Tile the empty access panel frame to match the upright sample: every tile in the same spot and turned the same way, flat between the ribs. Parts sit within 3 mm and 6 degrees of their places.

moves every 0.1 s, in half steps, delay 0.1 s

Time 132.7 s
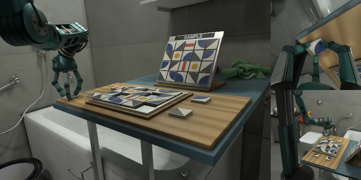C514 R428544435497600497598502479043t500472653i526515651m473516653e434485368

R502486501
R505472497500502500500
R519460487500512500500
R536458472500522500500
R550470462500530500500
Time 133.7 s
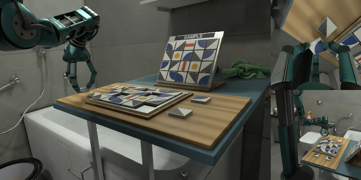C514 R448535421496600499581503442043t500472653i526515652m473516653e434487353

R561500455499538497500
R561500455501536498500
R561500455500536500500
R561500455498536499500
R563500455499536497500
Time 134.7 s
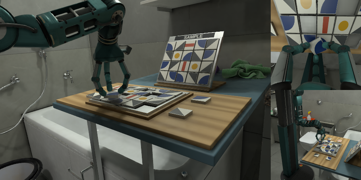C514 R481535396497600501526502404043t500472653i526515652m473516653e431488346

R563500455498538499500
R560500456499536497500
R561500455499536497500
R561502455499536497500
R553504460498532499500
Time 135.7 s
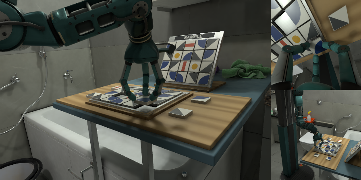C514 R503536380498600502480501402043t500472653i526515652m473516653e437488347

hold
hold
hold
R497508501500502500500
R497516501500504500500
R497520501
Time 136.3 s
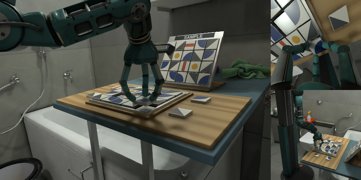C514 R503538380498600501479501402043t500472653i526515652m473516653e436488347

R498518499
R500514500
R500510500
R500506500
hold
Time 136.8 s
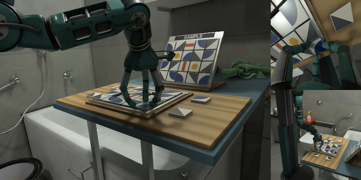C514 R503541380499600501479501402043t500472652i526515652m473516653e436488347

hold
Rt500504498i496498499m508496497
Rt500500499i500500499m504498498
Rt500495500i503502500m499501499
Rt500493501i504502501m497502500
Rt500493501i504502501
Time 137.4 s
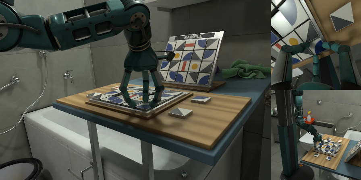C514 R503541380498600501479501402047t500469652i528516652m472516652e436488347

Rt500494501
R499498502
R499496502
R509488497t500500499
R522478490t500502500
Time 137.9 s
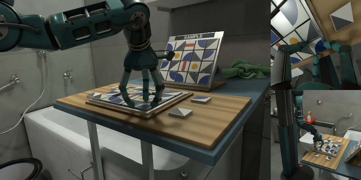C514 R504540380499600501479501402054t500463653i530517652m470517653e437488347

R543476483501500503500t500502500
R565484475
R577496470501500503500
R579502471
R567508474502498501500
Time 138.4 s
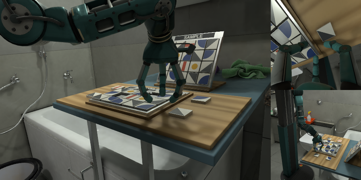C514 R520537374497600502479502402053t500465653i530517652m470517653e453485348

R546512481
R526512490
hold
R503500499
hold
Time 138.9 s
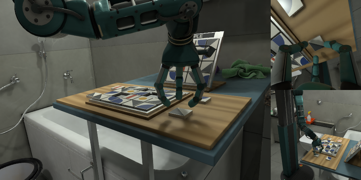C514 R527539371497600503480502402053t500465653i530517652m470517653e459483347

hold
hold
hold
R497500501
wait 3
R500512500
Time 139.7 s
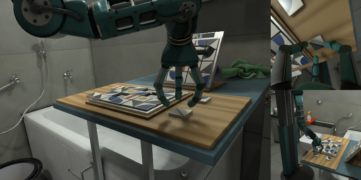C514 R526539371497600503480502402053t500465653i530517652m470517653e459483347

R500524500
R500526500
R500522500t500503500i498499500m503498500
R500514500t500505500i496498500m505497500
R500508500t500505500
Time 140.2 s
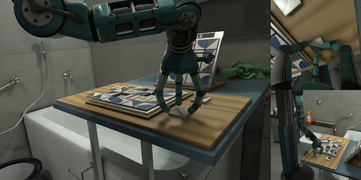C514 R526544371497600503480502402050t500467653i529517652m471517653e459483347

Rt500505500i501500500m505497500
Rt500506500m505497500
Rt500506500m501500500
Rt500501499m502499499
Rt500504498i495497499m507496497
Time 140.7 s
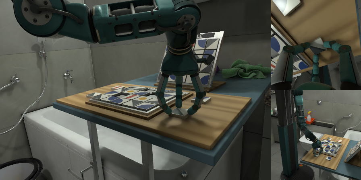C514 R527544371497600503480503402045t500472653i530517652m473516653e459483347

R499502497t500506497i492495498m510494496
hold
hold
R500502500
hold
R500498500
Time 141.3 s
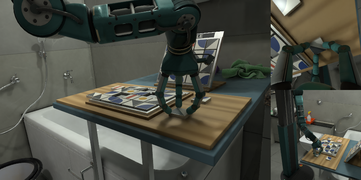C514 R526544371497600503480502402043t500472653i527515652m474515653e459483347

R500488500
R499476504
R492462518
R484456537
R474468561498500499500
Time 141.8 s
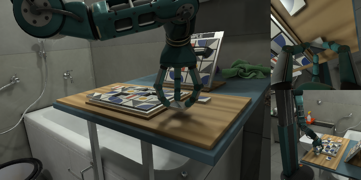C514 R525537375497600503480502402043t500472652i527515652m474515653e457483348

R465484581
R460496590
R462498591
R461500586501498498500
R463500581
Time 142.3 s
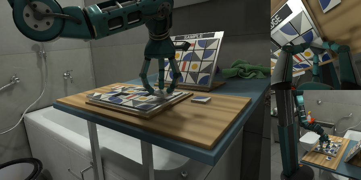C514 R515535397498600501480501402043t500472652i527515652m474515653e452484354

R470502566
R480504548500500500500
R489504526
hold
hold
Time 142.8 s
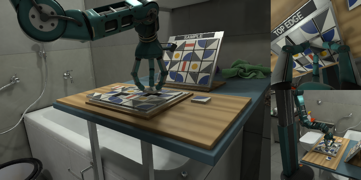C514 R510536408498600501480501402043t500472652i527515652m474515653e451484358

hold
hold
R500508500501502498500
R498516499
R498520499
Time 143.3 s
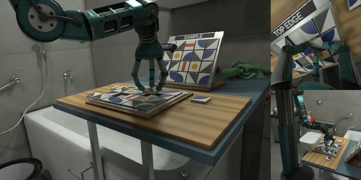C514 R510538408499600502480501402043t500472652i527515652m474515653e450485357

R500518500
R500514500
R500510500
R500506500
hold
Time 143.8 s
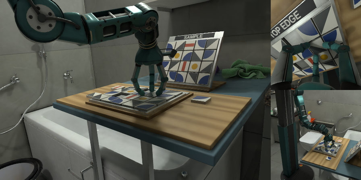C514 R510541408498600502480501402043t500472652i527515652m474515653e450485357

hold
Rt500506498i496498498m508495497
Rt500501499i499499499m503498498
Rt500495500i502501500m498501500
Rt500494500i503502501m496502500
Rt500494501m495503501
Rt500497500m495503501
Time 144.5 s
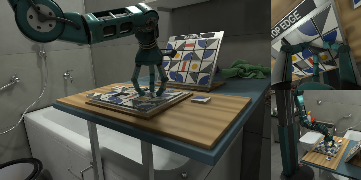C514 R510541408498600502480501402048t500467652i528516652m473516652e450485357

Ri503502501
Rm497502501
R500500500
R500496500m497502500
R509488497i503502500
R528478490i502501500m500500499
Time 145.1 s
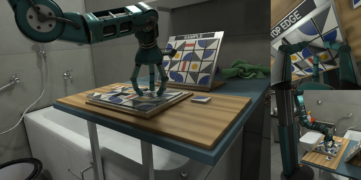C514 R511540408499600502480501402055t500465652i531518653m468519653e451485357

R554476484i500500499m502499500
R577486477501500503500i499499500
R591494473
R596498470
R594500470500502500500
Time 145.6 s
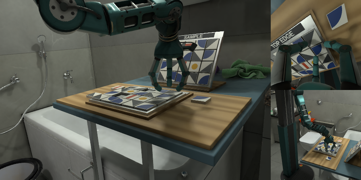C514 R531536402497600502480502402054t500465652i530518653m469518653e467478360

R591502471
R578506475502500501500
R559512481
R533514488
R514506496
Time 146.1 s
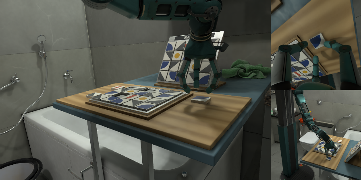C514 R549539396496600503479502402054t500465652i530518653m470518653e485466360

hold
hold
hold
hold
R500514500
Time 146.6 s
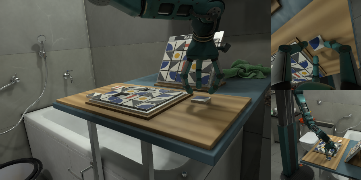C514 R549539396497600503479502402054t500465652i530518653m470518653e485466360

R499526502
R499528502
R500522500t500503500i497498500m503499500
R500514500t500505500i495497500m504497500
R500508500t500505500m504497500
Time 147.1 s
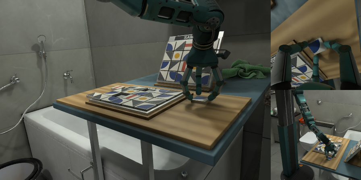C514 R549544396497600503479502402049t500468652i528516653m472516653e488464361

Rt500505500i501500500m504497500
Rt500505500m505497500
Rt500505500
Rt500505500m502499499
Rt500503499i496498499m505497498
R498504499t500506497i492495497m509495496
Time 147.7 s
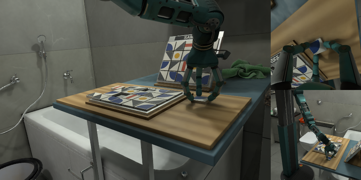C514 R549544396497600504479503402045t500472653i529517653m473516653e488464361

R498502499m510494496
Ri493496498
hold
R498502499
R498500499
hold
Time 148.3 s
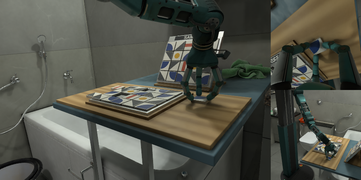C514 R549544396497600503479502402043t500472652i526515651m473516653e487464361

R500498500
R498484499
R495468503500498500500
R482460515500486500500
R465462529498472499500
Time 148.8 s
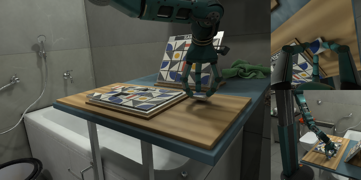C514 R547539397497600503483502401043t500472652i526515652m473516653e484467361

R454474538498464499500
R449488540500462500500
R448496542500460500500
R449498540500460500500
R449500540499460502500
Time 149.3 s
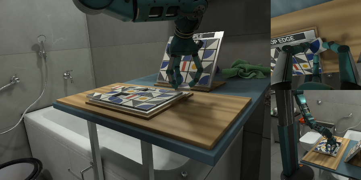C514 R534535408497600501518501402043t500472652i526515652m473516653e478470365

R449500540499460502500
R448500542500460500500
R449500540500462500500
R447500540500462500500
R447500540500462500500
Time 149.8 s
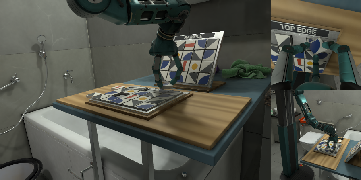C514 R521535418497600499552501415043t500472652i526515652m473516653e474471371

R449500540500460500500
R449498540500460500500
R449498540501460503500
R449500540501462503500
R449500540500462500500
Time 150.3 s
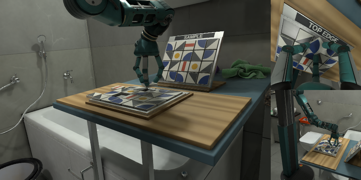C514 R507535429497600499579501439043t500472652i526515652m473516653e471470378

R449500540500460500500
R449500540500460500500
R449500540500462500500
R452502537502464501500
R458504533502470501500
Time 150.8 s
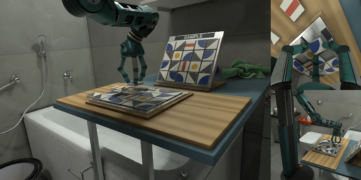C514 R493536440498600498596501471043t500472652i526515652m473516653e468467387

R475502519500482500500
hold
hold
hold
hold
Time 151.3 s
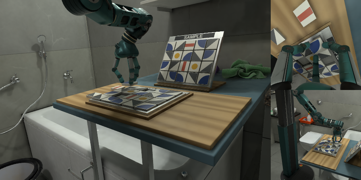C514 R490536442499600498598501479043t500472652i526515652m473516653e467466390

R501508498
R501518498
R503520499500502500500
R503516499
R500512500
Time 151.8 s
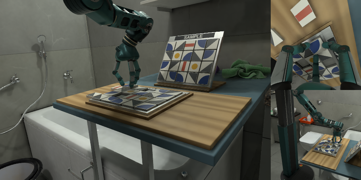C514 R491540442498600498597501478043t500472652i526515652m473516653e468465390

R500510500
hold
R500506500
Rt500501500m506496498
hold
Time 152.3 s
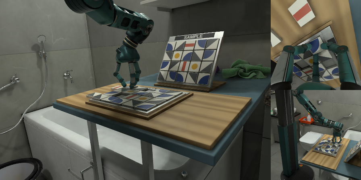C514 R491541442499600498597501478032t500478650i521512650m477513651e468464390

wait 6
Ri500500501m505497499
Rt500496501i503502502m502499500
Rt500491501i507504502m496502500
Rt500489502i509505503m493504501
R497504501t500492501i510506503m493504501
Ri511506503
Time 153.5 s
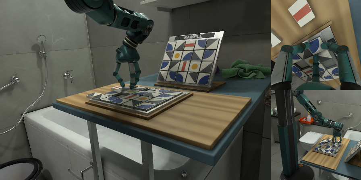C514 R491540442499600498597501478043t500468652i523513650m472516652e468465390

Ri511506503
Ri511506503
R500502500i503502501
R500498500i498499499
R494492498i496498499
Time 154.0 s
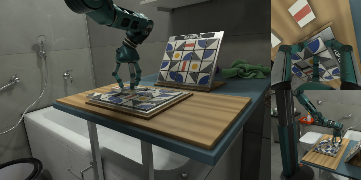C514 R491541442499600498597501478055t500466652i534519653m470517652e468465390

R478480497
R456476492
R432482489499498502500
R414492485
R406498484
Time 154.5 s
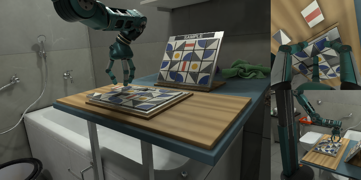C514 R480536440498600498598502478053t500466652i531518653m469518652e457474383

R406502484497498501500
R410504486
R420506487
R439512488499500502500
R460514493
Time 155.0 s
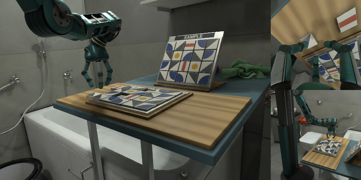C514 R457537436498600497598501479053t500466652i530518653m469518652e445481375

R482510498
hold
R500500500
hold
hold
